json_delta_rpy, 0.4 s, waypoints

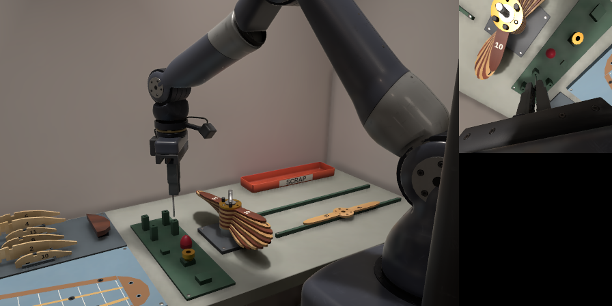R 545 207 118, 0 0 -100, -82 57 0, 7. Base. Camera -277 539 476, 83 -47 -30, -50 -87 0

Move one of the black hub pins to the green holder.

{"arm": {"position": {"x": -0.3, "y": -0.3, "z": -2.3}, "rotation": {"roll": 0.2, "pitch": -0.3, "yaw": 0.1}}, "base": {"forward": 0.1, "left": -0.1, "turn_left": 0.0}}
